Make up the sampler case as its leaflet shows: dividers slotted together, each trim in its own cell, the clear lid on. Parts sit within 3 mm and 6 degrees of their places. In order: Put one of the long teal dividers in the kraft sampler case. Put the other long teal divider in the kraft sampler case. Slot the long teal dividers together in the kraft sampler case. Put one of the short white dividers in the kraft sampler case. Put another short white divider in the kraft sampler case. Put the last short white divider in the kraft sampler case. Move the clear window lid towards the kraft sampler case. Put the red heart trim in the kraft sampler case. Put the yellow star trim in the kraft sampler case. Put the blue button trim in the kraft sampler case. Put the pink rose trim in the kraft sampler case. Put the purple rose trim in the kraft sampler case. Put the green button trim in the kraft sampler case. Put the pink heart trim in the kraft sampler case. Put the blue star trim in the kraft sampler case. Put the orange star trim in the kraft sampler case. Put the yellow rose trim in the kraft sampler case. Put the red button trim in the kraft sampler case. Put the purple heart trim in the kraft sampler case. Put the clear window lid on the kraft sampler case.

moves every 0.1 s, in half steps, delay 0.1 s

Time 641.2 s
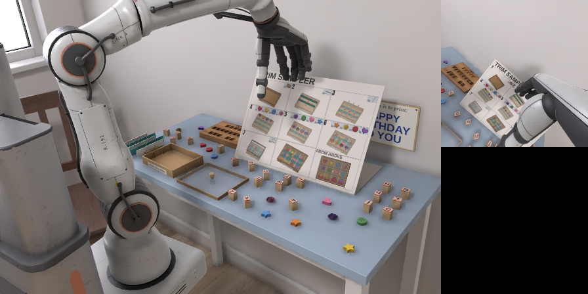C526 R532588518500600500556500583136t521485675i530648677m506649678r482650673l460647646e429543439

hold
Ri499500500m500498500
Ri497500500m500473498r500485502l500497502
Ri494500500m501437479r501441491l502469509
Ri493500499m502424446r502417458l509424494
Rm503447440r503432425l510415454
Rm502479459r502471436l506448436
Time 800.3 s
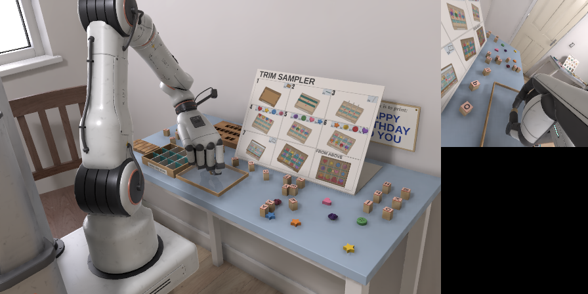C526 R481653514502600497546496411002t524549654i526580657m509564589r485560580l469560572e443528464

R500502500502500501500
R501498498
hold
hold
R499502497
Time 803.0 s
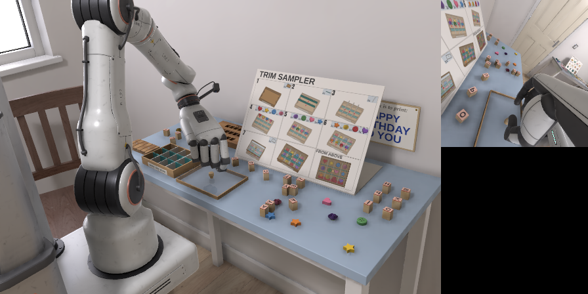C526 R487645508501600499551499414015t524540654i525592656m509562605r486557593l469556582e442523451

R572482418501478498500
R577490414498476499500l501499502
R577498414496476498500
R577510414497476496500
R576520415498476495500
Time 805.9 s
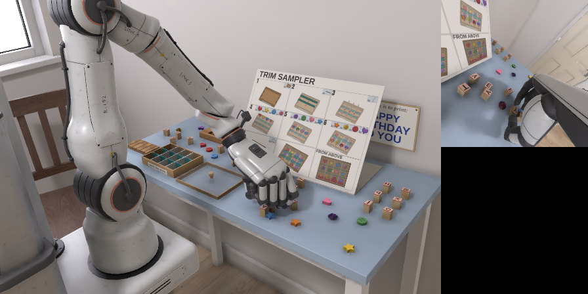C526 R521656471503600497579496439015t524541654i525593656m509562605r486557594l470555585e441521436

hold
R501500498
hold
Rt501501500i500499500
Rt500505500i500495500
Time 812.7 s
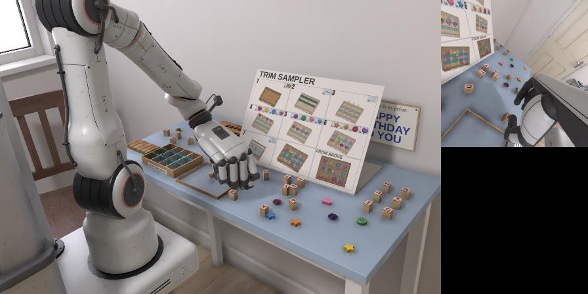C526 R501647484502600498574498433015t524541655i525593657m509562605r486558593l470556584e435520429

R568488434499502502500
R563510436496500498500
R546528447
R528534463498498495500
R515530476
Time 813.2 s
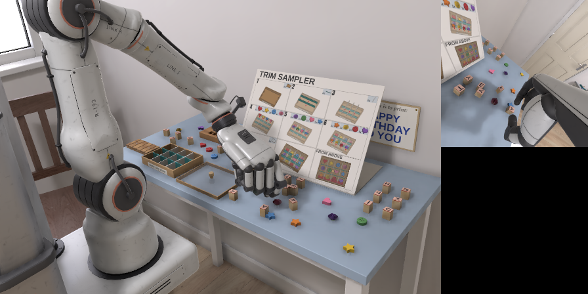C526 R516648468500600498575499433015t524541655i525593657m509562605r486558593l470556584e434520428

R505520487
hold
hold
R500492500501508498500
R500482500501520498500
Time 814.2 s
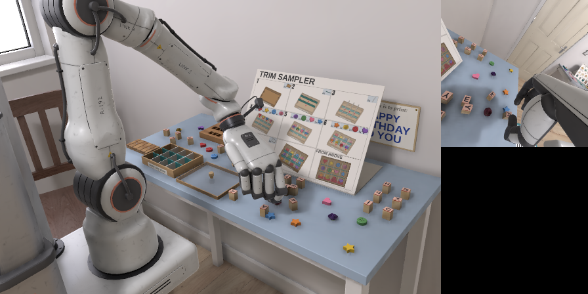C526 R517645466503600499543498410015t524541655i525593657m509562605r486558593l470556584e441521436

R499496502499566502500
R498502499499566502500
R500506500499566502500
R500512500499566502500
R500518500499564502500
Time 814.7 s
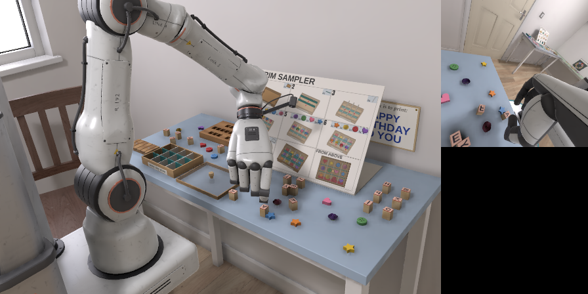C526 R517645467501600498481498402015t524541655i525593657m509562605r486558593l470556584e455524446

R500520500499556502500
R502522501499544502500
R502522501498532504500
R500518500500522504500
R498510499502512501500
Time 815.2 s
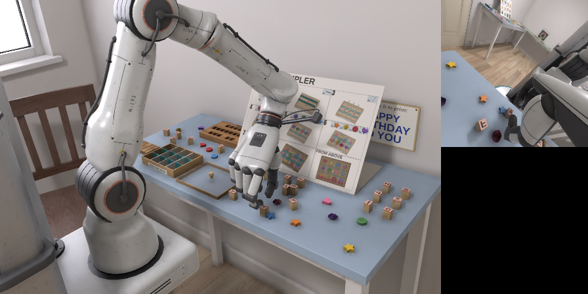C526 R517651467497600496440495420015t524541655i525593657m509562605r486558593l470556584e466529451

hold
hold
hold
hold
R499504497500498500500
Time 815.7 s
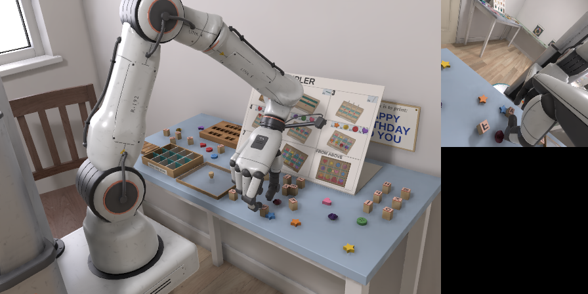C526 R517652467498600497439496421015t524541655i525593657m509562605r486558593l470556584e466529451

R499508497
R497510496500498500500
R498510495500496500500
R499510497
R498510499
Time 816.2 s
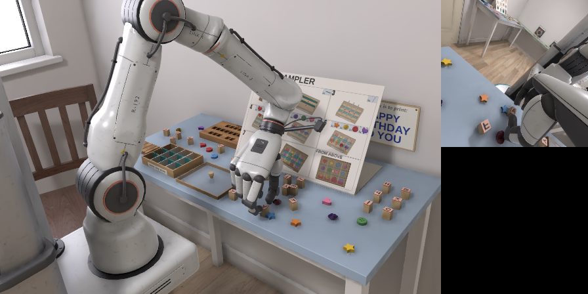C526 R517655466498600497441496419015t524541655i525593657m509562605r486558593l470556584e467529452

R498510499
R499508497
R501506498
hold
R498500499
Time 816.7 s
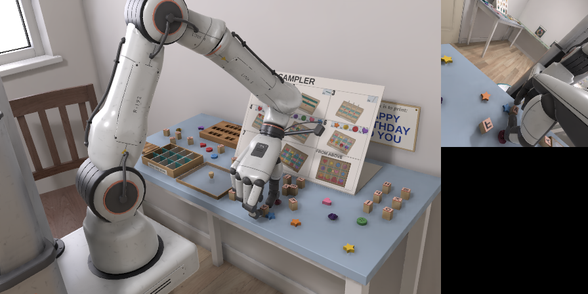C526 R516657466498600497441496420015t524541655i525593657m509562605r486558593l470556584e468530452

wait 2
Rt500504500i500495499
Rt500505500i500494499
Ri500494500
Rt500502500i500495500
Rt500502500i501495500
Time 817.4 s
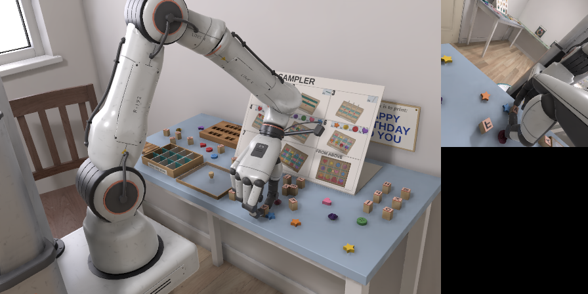C526 R516657466498600497441496419007t524545655i525586657m509562605r486558593l470556584e468530452

Rt500502500i501494500
Rt500499499i500499499
Rt500501499i500498498m500500498r500500499l501500499
R500498500t501503498i501497497m500500495r500500496l501501496
R500494500t501504499i501496499
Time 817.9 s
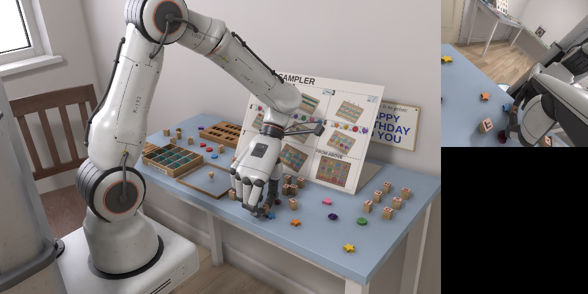C526 R516657466498600497441496420006t524546654i526584656m509562603r486558592l470556583e468530452

R498490499i500497499m500500495r500500496l501501496
R499490497t500504499m500500496r500500496l500501497
R499494497i500497499m500500496r500501496l500501497
R500496500m500500496r500501496l500501497
Rm500500496r500501496l500501497
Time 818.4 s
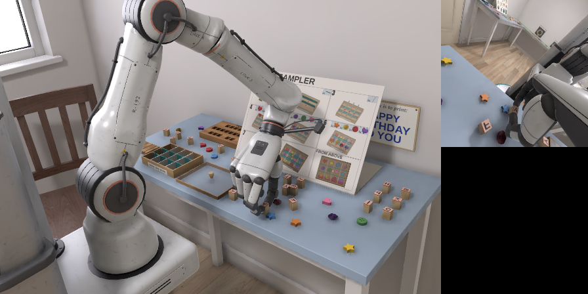C526 R516655466498600497441496419005t524546654i525583657m509562595r486558584l469558576e467529452

hold
Rt501504499m500501497r500502498l500500498
R497496501500496500500
R494494503500490500500
R488494510500478500500
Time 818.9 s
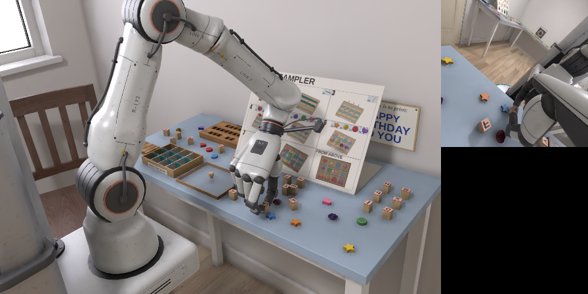C526 R516655467498600497444496418006t525546654i525584657m509563591r486560582l469558574e466529452

R483494516500464500500
R477496522500454500500
R474498525500448500500
R471500525500448500500
R474500525500450500500
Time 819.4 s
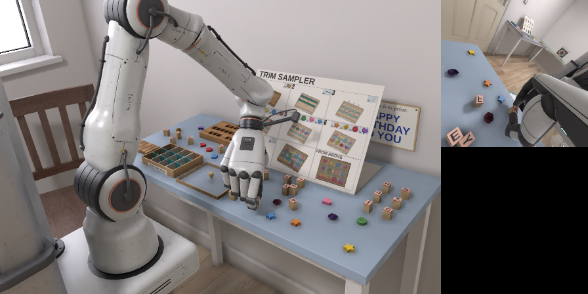C526 R509654474500600496488496401006t525547654i525584657m509563591r486560582l469558574e456526452

R478502520500456500500
R483504516502464501500
R488504510502476501500
R493506505500488500500
R496508503500496500500
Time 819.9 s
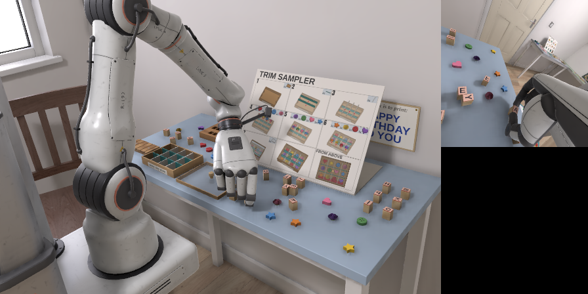C526 R506655477501600496512496401006t525547654i525584657m509563591r486560582l469558574e451524451

R500508500
R501504498
R501502498
hold
hold
hold
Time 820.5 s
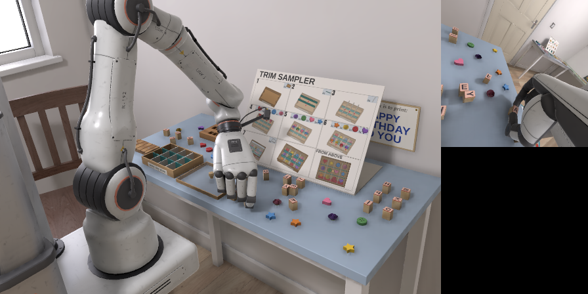C526 R506657477500600496512496401006t525546654i525584657m509563591r486560582l469558574e451525451

Rt500502499i500498499
R500502500t500499500i500499500
Ri500501500
R499500497t500498500i500502500
Rt500498500i500503500
Rt500497500i499503500
Rt500495500i499507500m500499505r500498504l501498503
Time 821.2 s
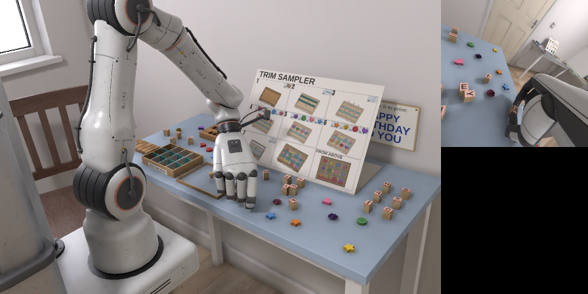C526 R506657477500600496512496401010t524544654i525586657m509563591r486560582l469558574e451525452

Rt500497500m500500508r500497505l501498505
Rt500499500m500499510r500496505
Rm500500508r500498505
Rm500500505r500500503l500500502
Rm500500503r500500503l500500502
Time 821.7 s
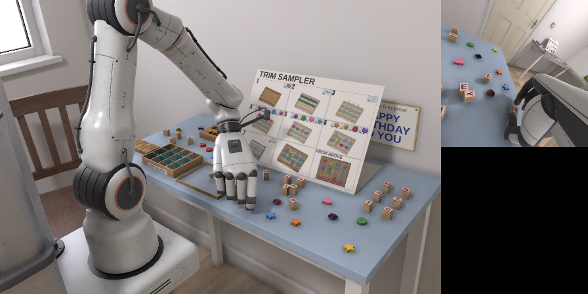C526 R506657477500600496512496401016t524541654i524593657m509562603r486556589l469556579e451525452

Rr500500503l500500502
Rl501500502
Rm500500501r500501502l501500502
Rr500501502l500500502
Rl500500502
Rl500499502
R500496500
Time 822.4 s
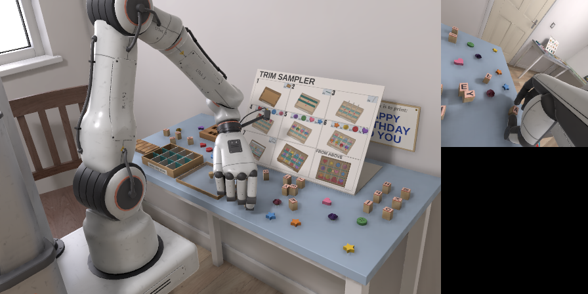C526 R506657477500600496512496401015t524541654i524593657m509561605r486557594l469556584e451525452

R500492500
R500484500
R501474498
R503466499503502499500
R507462504503508499500
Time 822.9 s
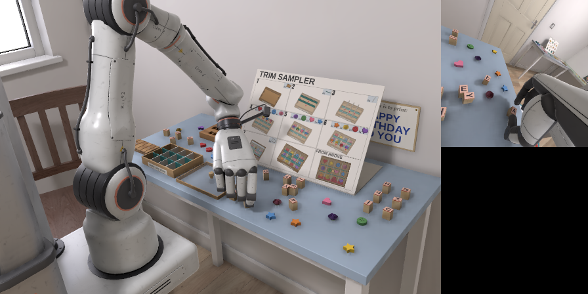C526 R506653477500600496512496401015t524541654i524593657m509561605r486557594l469555585e449523448

R518458509503522499500
R535458516504536500500
R543466520504544500500
R544482523502548501500
R537496519502542501500
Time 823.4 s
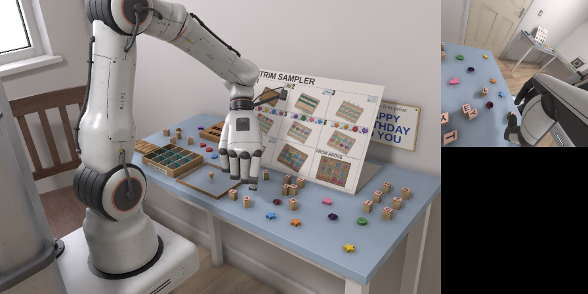C526 R514642481501600500483500401015t524541654i524593657m509561605r486557594l469555585e456526452

R529502513500530500500
R519502507501518498500
R507500504501508498500
hold
hold
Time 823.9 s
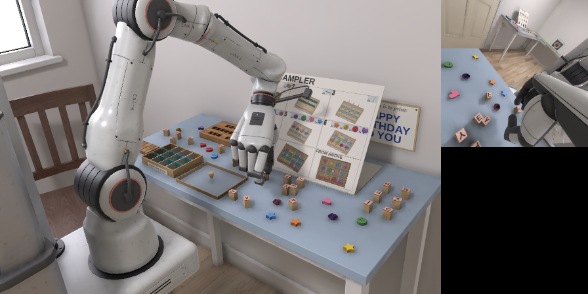C526 R519643485500600500463500407015t524541654i524593657m509561605r486557594l469555585e462528455

R499500497
Rt500499502i499501502
Rt500490511i497513513
Rt500475521i496533521
Rt500457519i496545515
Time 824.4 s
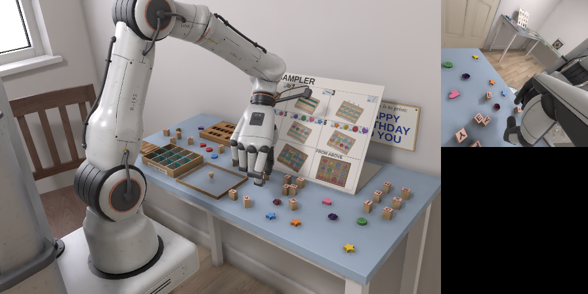C526 R519643484501600500464500407036t524529668i521610673m509562605r486557594l469555585e462528455

Rt498459509i501536504
Rt497471499i502516499
Ri502507498
hold
hold
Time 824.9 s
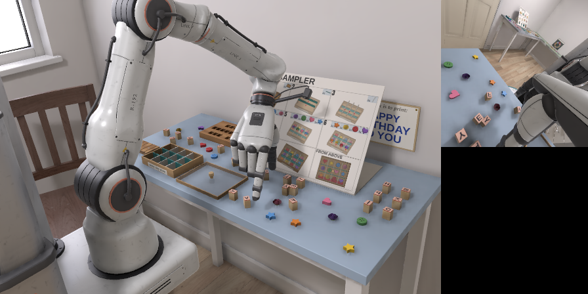C526 R519643484501600500464500407098t521485675i521647676m509562605r486557594l469555585e462528455

Rt500503501i500498501
R498498499502500501500t500511501i500487502
Rt500516501i500482502
hold
R499500497500502500500t500510500i500490500
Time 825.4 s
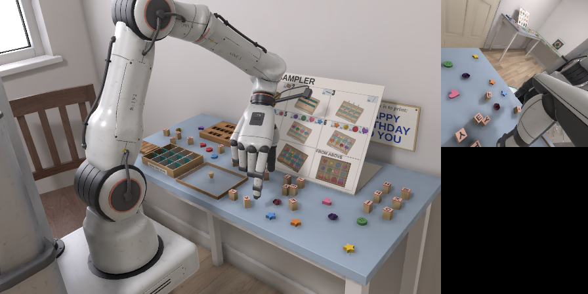C526 R519643484500600501464501407075t521500677i522631678m509562605r486557594l469555585e461528455

Rt500512500i500489500
Rt500513500i500489500
Rt500511500i500489500
Rt500510500i500489500
Rt500510500i500488500
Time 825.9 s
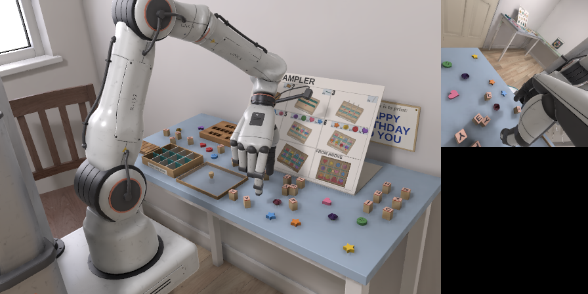C526 R519643484500600501463501407047t521519677i522611678m509562605r486557594l469555585e462528455

Rt500510500i500488500
Rt500509500i500487500
Rt500509500i500494500
Rt500510500i500494500
Rt500501499i500495499m500500499r499500499l501500499
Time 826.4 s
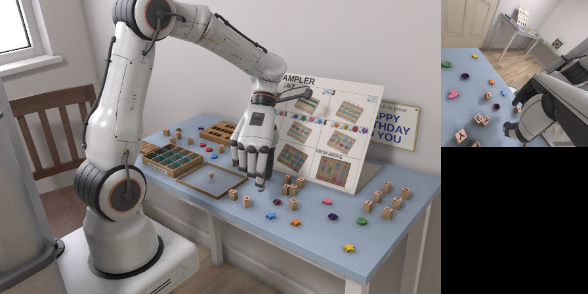C526 R519643484500600501463501407027t521532677i522599678m509562605r486557594l469555585e462528455

Rt500503499i500491498m500500496r500500496l501501497
Rt500503500i499500500m500500501r499500500l501500500
Rt500503500i500499500m500500501r500500501l500500501
Rt500505500i500497500m500500497r500501497l500500498
Rt500499500i500501500m500501501r500500501l500500501
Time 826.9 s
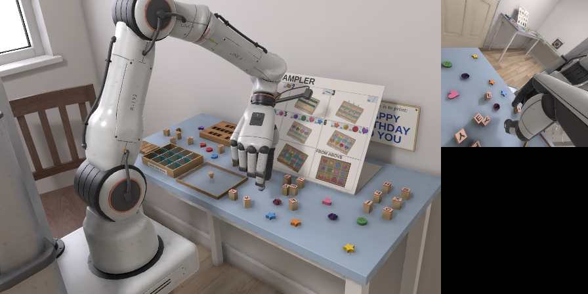C526 R519643484500600501463501407018t521537676i522592678m509561602r486557591l470556582e462528455

Rt500500501
R503498499
R516494504500508500500
R533492510500518500500
R552498518500528500500
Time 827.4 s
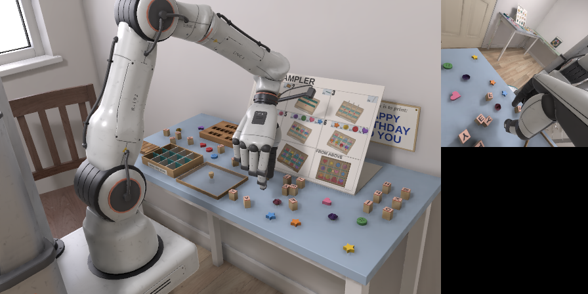C526 R523642486500600500457501410021t521537677i522596678m509562605r486557594l470555585e465530456

R563508522500534500500
R551520515500526500500
R529526509500514500500
R510516503500506500500
hold
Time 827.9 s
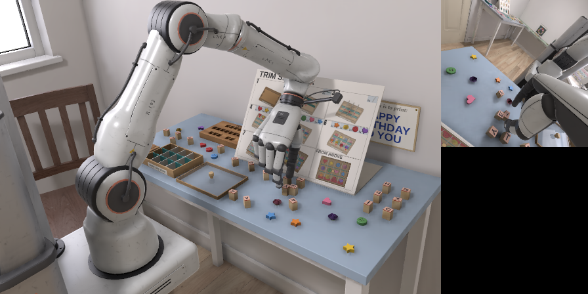C526 R533646489499600499440499420021t521537677i522596678m509562605r486557594l470555585e477538462

hold
hold
R500498500
R500502500
R498506499501498498500
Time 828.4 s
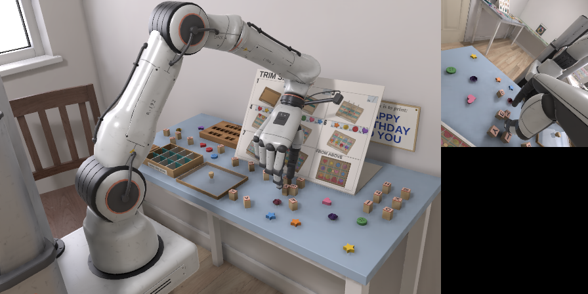C526 R534646490499600500440499420021t521537677i522596678m509562605r486557594l470555585e477538462

R496508498
R496508498501496498500
R499510497
R499510497
R499510497
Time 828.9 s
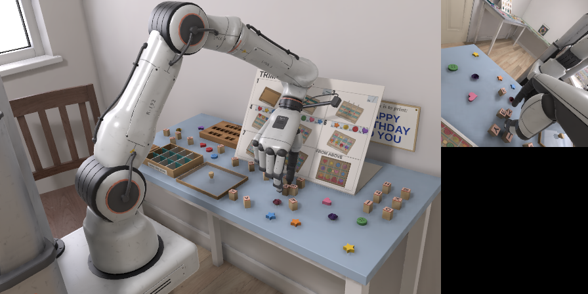C526 R533649490500600500442500418021t521537677i522596678m509562605r486557594l470555585e477538463

R498508499
R498508499
R498506499
hold
hold
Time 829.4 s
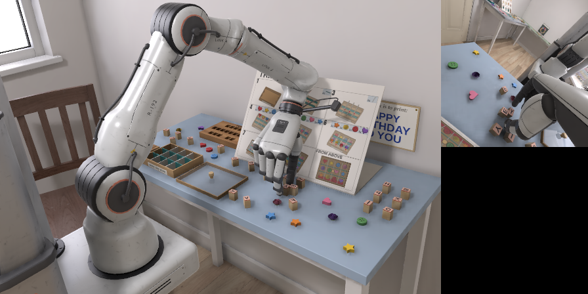C526 R533651489500600500442500419021t521537677i522596678m509562605r486557594l470555585e477539463

hold
hold
R499498497
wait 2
Rt500504499i500499500
Rt500507499i500496500
Rt500506500
Ri500496500
Rt500503500i500496500
Rt500504500i500496500
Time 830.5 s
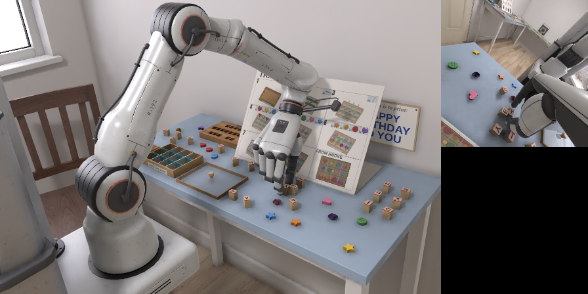C526 R533651489500600500442500419013t522543677i522592678m509562605r486557594l470555585e477539463

Rt500505500i500495500
Rt500504500i500495500
Rt499505500i500495500
Rt500501500i500499500
Rt501504498i501496498m500500498r500501498l501500498
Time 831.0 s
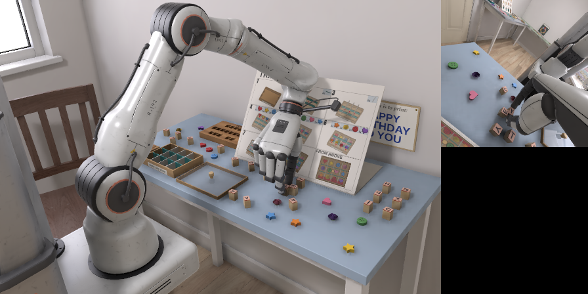C526 R533651489500600500442500419005t521548677i522586679m509562606r486557594l470555585e477539463

Rt501506498i501494498m500499495r500500496l501501496
R499496497t501507498i501493498r500500496
R499494497m500500495r500500496l501501496
R498490499m500500495r500500496l501501496
R498490499r500501496
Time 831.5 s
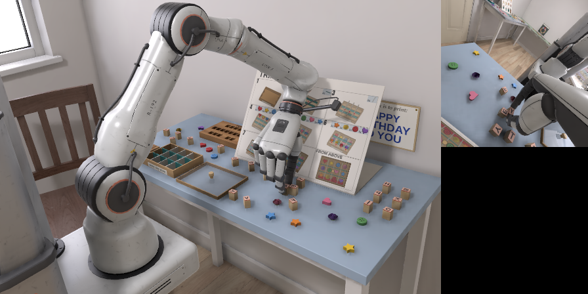C526 R533651489500600500442500419004t522548676i522585678m509562599r486557589l470557580e477538463

R498492499m500500496r500501496l500501497
Rm500500496r500501496l500501497
hold
Rm500501497r499502498l500501498
hold
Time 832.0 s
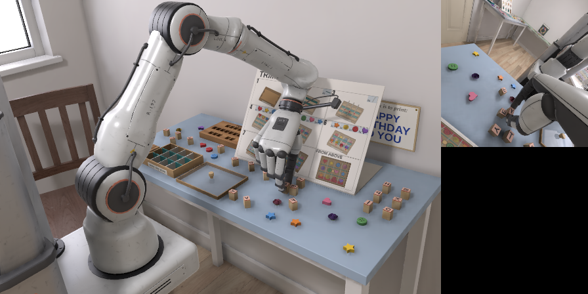C526 R533650489501600500442500419004t522548676i522585678m510563592r486559582l469559575e477538463

R494494499
R487490502500504500500
R475490509500512500500
R463494515500518500500
R453496521500522500500
R450498526502526501500
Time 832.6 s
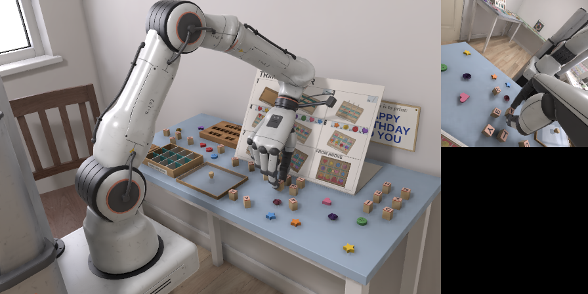C526 R527648492501600500434500425005t522548676i522585678m510563592r485559582l469559574e474536462

R450498530502528501500
R456498529500526500500
R463502528502522501500
R472504524502518501500
R481506515501512503500
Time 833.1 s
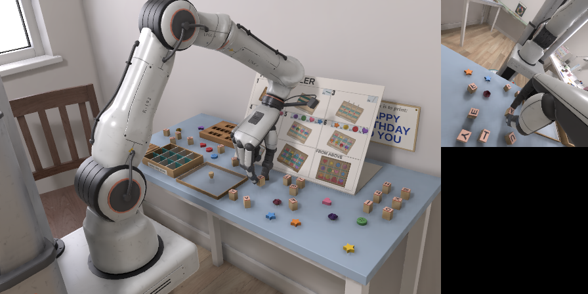C526 R515649500501600500418501442005t522548676i522585678m510563592r485559582l469559574e472536463

R489508508502506501500
R496508503502502501500
R498506499
R498504499
R498502499
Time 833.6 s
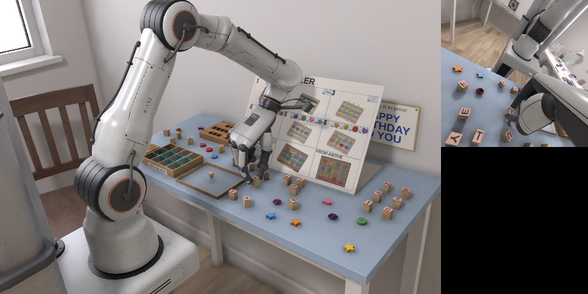C526 R513651502500600500416500446005t522548676i522585678m510563592r485559582l469559574e472536464

hold
R499500497
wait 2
Rt501505499i501496499r500501499
Rt500502500i500499500r500500499
Rt500499500i500501500r500499500
Rt500499500r500500501
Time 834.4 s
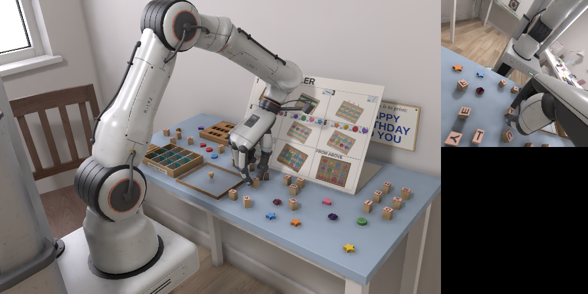C526 R513651502500600500416500446006t522548677i523586678m510563592r486560582l469559574e472536464

Rt500498500i500502500
Rt500498500i499502500
Rt500494500i499506500m500500502r500499502l500499502
Rt500492500i499507500m499501505r500498506l501498505
Rt500493500m499501506r500498506l500499505
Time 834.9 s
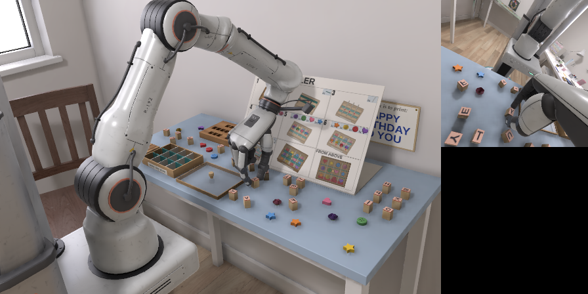C526 R513651502500600500416500446013t521543677i522591678m510563593r486559584l469558575e472536464

Rm499498509r500499506l500500504
Rm500497506r500500503l500500502
Rm500498505r500500503l500500502
Rm500500503r500500503l500500502
hold
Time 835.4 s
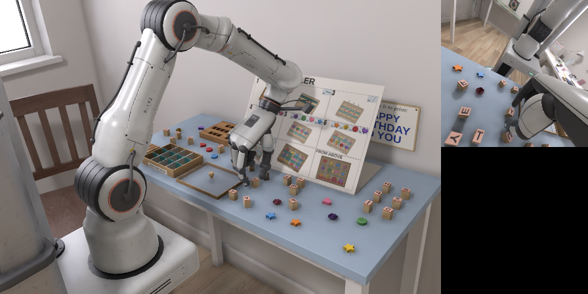C526 R513651502500600500416500446019t521538677i522596678m509561604r486557592l469557582e472536464

Rm500501502l501499502
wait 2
Rl501499501
hold
R499494497
R499488497
R500478500
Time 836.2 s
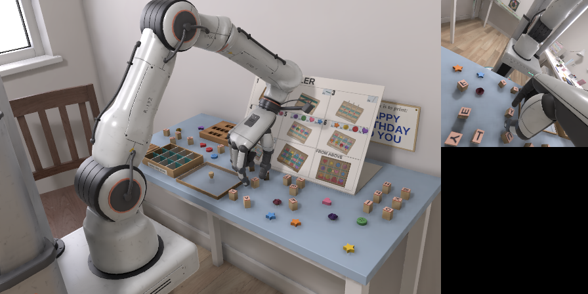C526 R513650502500600500416500446020t521538677i522596678m509561605r486557594l470556584e472536464

R500470500
R499468497
R499470497
R498472499
R498478499
